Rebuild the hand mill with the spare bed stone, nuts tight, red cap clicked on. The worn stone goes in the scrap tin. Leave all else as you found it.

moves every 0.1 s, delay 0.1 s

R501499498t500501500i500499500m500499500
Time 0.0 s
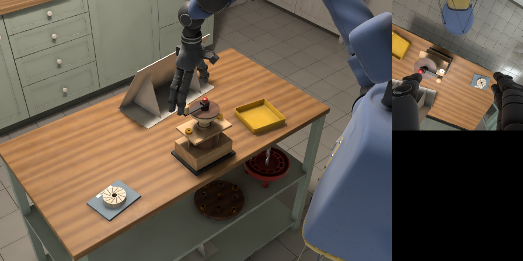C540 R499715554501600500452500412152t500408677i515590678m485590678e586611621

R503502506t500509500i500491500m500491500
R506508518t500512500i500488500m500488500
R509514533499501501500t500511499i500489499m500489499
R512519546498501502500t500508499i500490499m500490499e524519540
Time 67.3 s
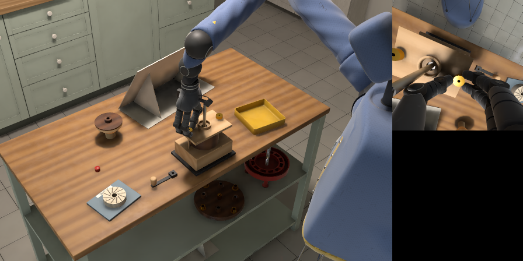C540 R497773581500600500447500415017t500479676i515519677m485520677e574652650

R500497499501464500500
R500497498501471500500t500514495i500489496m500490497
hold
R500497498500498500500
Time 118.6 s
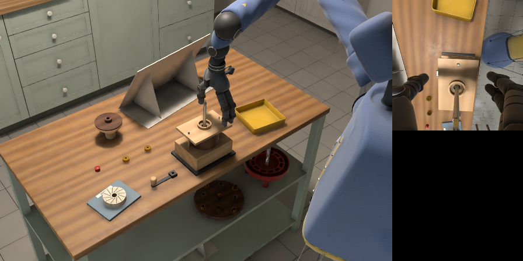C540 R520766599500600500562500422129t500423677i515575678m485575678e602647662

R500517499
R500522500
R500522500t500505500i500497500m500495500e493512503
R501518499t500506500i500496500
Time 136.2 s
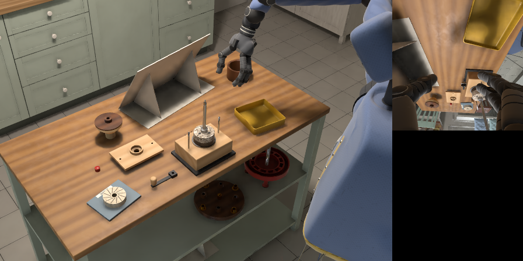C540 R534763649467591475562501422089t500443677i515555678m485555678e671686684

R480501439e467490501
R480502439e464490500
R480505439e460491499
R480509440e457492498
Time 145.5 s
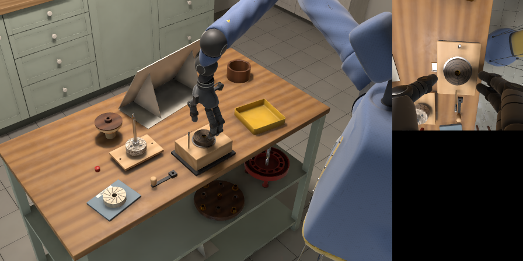C540 R510778591500600500563500422089t500444676i515555678m485555678e586657660

R500508499
R500517499
R500522500
R501522500t500505500i500496500m500496500
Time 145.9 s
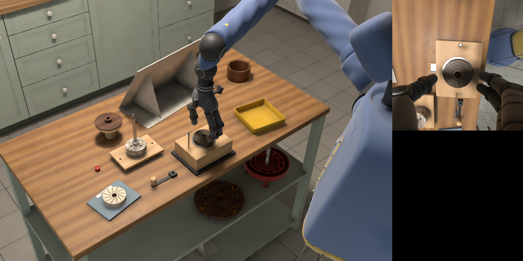C540 R510783591500600500563500422089t500444676i515555678m485555678e585659661

R501517499t500504500i500497500m500497500e496511502
R501511498t500512500i500491500m500491500e497507501
R501505498t500503500i500498500m500498500
Rt500511499i500491499m500491499
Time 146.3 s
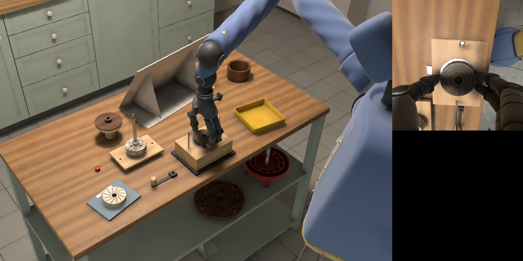C540 R510791592500600500563500422076t500451677i515549678m485549678e583664661

Rt500497500i500501500m500501500
Rt500499500i500499500m500500501
Rt500509499i500493500m500493500
Rt500521497i500485498m500485498
Rt500527495i500480497m500480497
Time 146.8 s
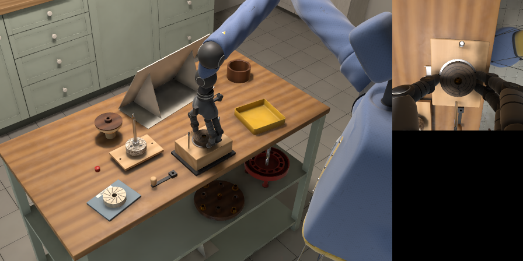C540 R510791592500600500563500422074t500451676i515548678m485548678e583664662

hold
Rt500527494i500479496m500479496
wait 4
R500498499
hold
hold
R500484500
R500468501500501500500
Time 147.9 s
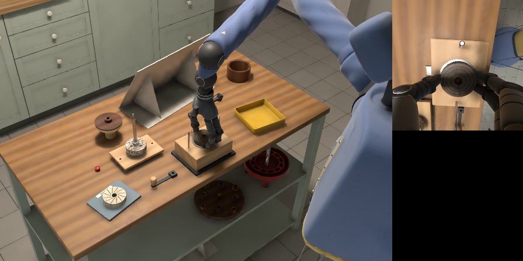C540 R510790592500600500563500422070t500454676i515546678m485546678e583664661

R502452504500502500500e520475500
R504443510500502500500e527470500
R508443522500502500500e535475505
R513452534500503500500e542483511
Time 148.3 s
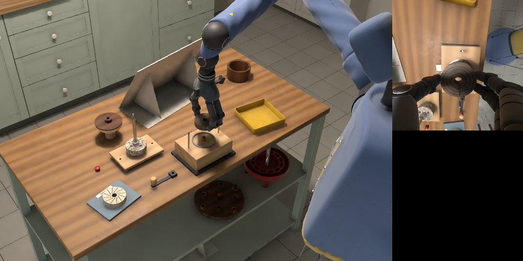C540 R511770596499600500561500421070t500454676i515546678m485546678e591654661

R520469544500504499500e546494517
R527486549501504499500e547500518
R533502549501504499500e549498515
R537512545501504500500e550504516
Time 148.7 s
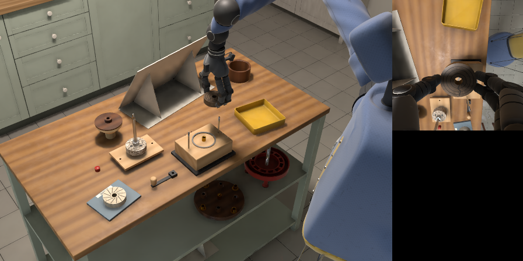C540 R521760615499600500556500417070t500454676i515546678m485546678e611650667

R540520539501504500500e548518520
R541526535500504500500e546527521
R543531531500503499500e544530519
R544532528501503499500e544531517
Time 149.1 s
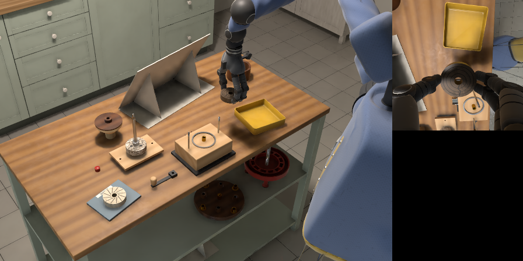C540 R538770633499600499551500414070t500454676i515546678m485546678e633656675

R545533523501503500500e544533514
R545534519501504500500e546534513
R546534514e546541512
R543531511501502499500
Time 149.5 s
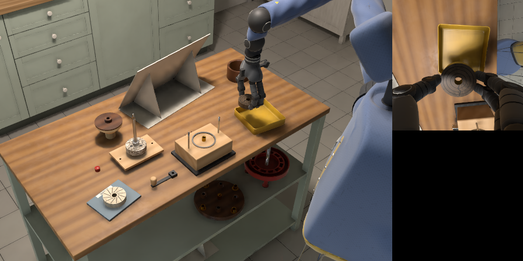C540 R558786643499600500547500412070t500454676i515546678m485546678e652669681

R534524506
R523515502500501500500
R511506500
R504501499
